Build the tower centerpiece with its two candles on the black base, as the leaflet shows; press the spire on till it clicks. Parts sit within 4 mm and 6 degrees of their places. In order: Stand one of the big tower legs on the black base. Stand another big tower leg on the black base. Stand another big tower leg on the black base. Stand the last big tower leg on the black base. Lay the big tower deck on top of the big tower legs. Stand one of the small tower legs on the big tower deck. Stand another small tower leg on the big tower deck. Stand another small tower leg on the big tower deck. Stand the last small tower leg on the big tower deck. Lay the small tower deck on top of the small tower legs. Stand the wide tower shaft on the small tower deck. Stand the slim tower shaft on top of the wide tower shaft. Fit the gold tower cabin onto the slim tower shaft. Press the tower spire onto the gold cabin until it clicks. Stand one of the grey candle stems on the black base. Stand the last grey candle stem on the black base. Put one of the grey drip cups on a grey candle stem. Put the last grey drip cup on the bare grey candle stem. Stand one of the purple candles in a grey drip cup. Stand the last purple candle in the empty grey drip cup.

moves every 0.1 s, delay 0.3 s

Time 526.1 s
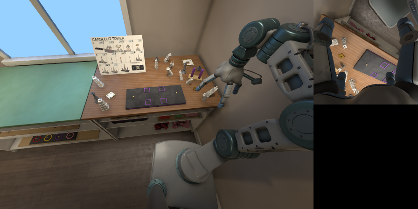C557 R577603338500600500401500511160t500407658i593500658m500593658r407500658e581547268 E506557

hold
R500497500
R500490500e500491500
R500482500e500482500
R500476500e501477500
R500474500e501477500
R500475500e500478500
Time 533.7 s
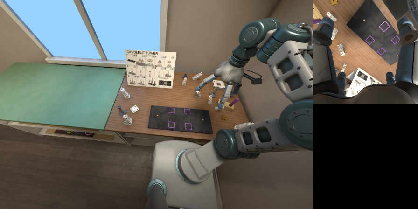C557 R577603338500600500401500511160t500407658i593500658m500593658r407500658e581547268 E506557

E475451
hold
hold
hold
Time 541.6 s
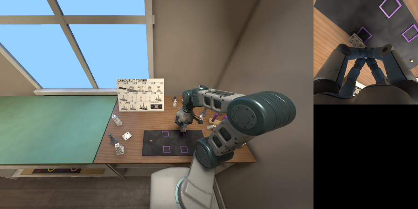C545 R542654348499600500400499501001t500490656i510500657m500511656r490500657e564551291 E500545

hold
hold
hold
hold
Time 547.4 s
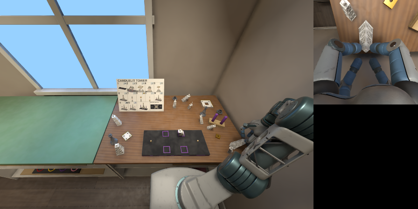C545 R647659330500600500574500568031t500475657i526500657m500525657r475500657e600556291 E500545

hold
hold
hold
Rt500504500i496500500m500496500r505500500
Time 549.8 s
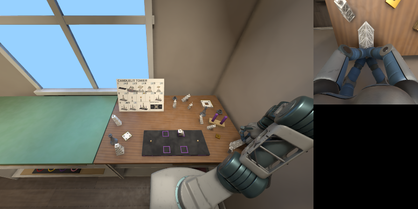C545 R647663330500600500573500568001t500491656i511500657m500512656r491500657e601557292 E500545

hold
hold
hold
R499489501500495500500
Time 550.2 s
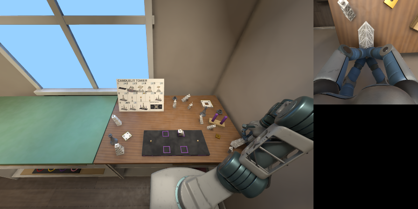C545 R647658330500600500573500568001t500491656i511500657m500512656r491500657e599556290 E500545

R496478503500489500500
R483477510500481500500
R468482518500475501500
R456488520500471501500
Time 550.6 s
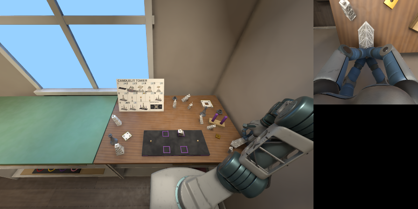C545 R646655330500600500570500571001t500491656i511500657m500512656r491500657e597555289 E500545

R450494518500469500500
R448497515500468500500e481496492
R447499514500468501500
R447499512500469501500
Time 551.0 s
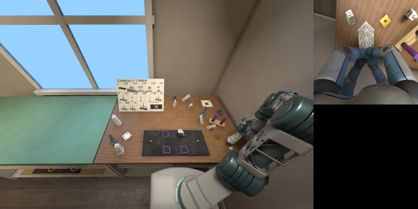C545 R632648337500600500538500592001t500491656i511500657m500512656r491500657e588552287 E500545

R446500510500469501500
R445500507500468501500
R445500503500468501500
R445499499500469501500
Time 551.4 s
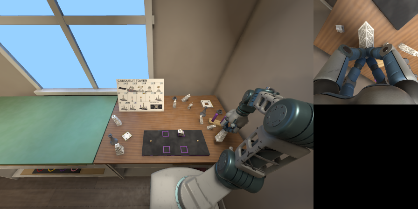C545 R609648343500600500492500600001t500491656i511500657m500512656r491500657e580551284 E500545

R446499495500469500500
R446500491500468500500
R447500489500468501500t500531475
R447500487499469501500e508501493
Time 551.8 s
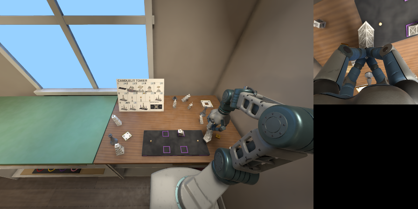C545 R582648343500600500442500581001t500491656i511500657m500512656r491500657e575551278 E500545

R448500485499469501500e512500499
R450501482500470501500e511499502
R453502481500471501500e507498505
R461507481499474501500
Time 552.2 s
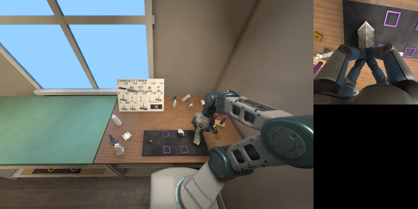C545 R562648338500600500414500551001t500491656i511500657m500512656r491500657e578551275 E500545

R472512483499479501500
R485515490500485501500
R495515496500491501500
R500510499500496501500
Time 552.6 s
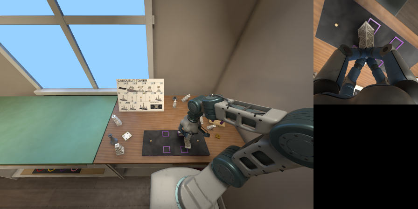C545 R543651330500600500400500509001t500491656i511500657m500512656r491500657e579551278 E500545

hold
hold
hold
R500501501
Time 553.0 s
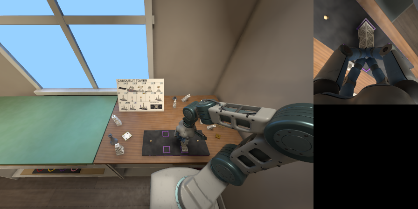C545 R541656328499600500400499500001t500491656i511500657m500512656r491500657e578551280 E500545

R500502500
R500503500t500531476m501454455r547501451
R500503500
R500504500
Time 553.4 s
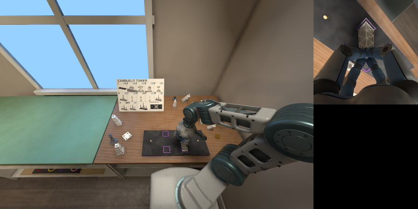C545 R541656329499600500400499500001t500491656i511500657m500512656r491500657e578551280 E500545

R500504500
R500503500
R500502500
hold
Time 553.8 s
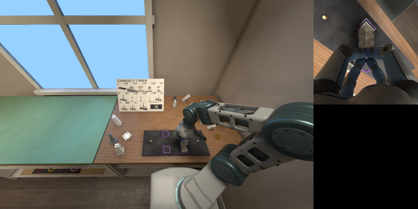C545 R541658329499600500400499500001t500491656i511500657m500512656r491500657e577551281 E500545

hold
R500500500
hold
Rt500524483i461501467m501462468r539501466
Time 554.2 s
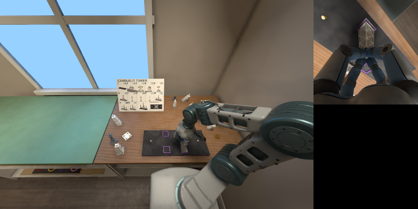C545 R541658329499600500400499500003t500490657i512500657m500513657r490500657e577551281 E500545

Rt500509495i485500491m500485492r515500491
Rt500499500i501500500m500501500r499500500
Rt500497500i503500500m500503500r497500500
Rt500495500i505500500m500505500r496500500
Rt500491500i508500500m500509500r490500499
Rt500491500i508500500
Rt500495501i504500500m500503501r494500500
R500498500
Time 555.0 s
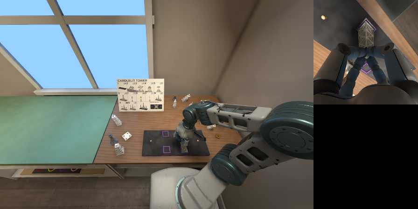C545 R541658329499600500400499500017t500483657i518500657m500519657r483500657e577551281 E500545

R500489500
R497480501500499500500t500495500i504500500m500504500r495500500
R482481507500492500500
R465489515500485500500i504500500r496500500
